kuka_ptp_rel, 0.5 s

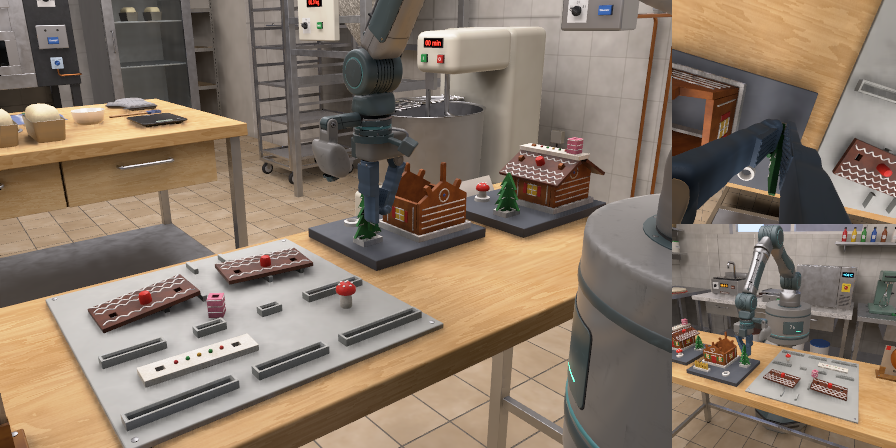R joints 35 50 95 -1 35 0, 513 -335 902, 0 -1 -100, 56 83 -1, 5. Torso joints 277. Base. Camera 186 632 1236, 36 -87 -33, -93 -37 -3

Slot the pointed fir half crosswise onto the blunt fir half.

PTP_REL {A1 -0.05, A2 1.26, A3 -0.17, A4 -0.02, A5 -1.10, A6 0.07}
GRIP(1.7)
